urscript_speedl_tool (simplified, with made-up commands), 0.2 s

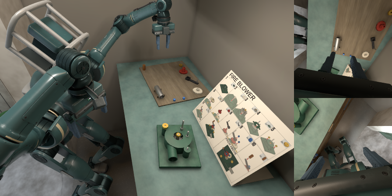R -175 430 373, -1 100 0, -52 0 -86, 110. L 91 442 925, 3 99 -9, 96 0 29, 44. Base. Camera 733, 0 67 75, 100 -1 0

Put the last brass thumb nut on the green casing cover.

right: speedl(in_tool([0.000, 0.000, 0.000, 0.00, 0.00, 0.00]), a=5)
right: rq_move(0)
left: speedl(in_tool([0.021, 0.009, -0.014, 0.00, -0.02, -0.13]), a=5)
left: rq_move(154)
set_base([0.000, 0.000, 0.00])
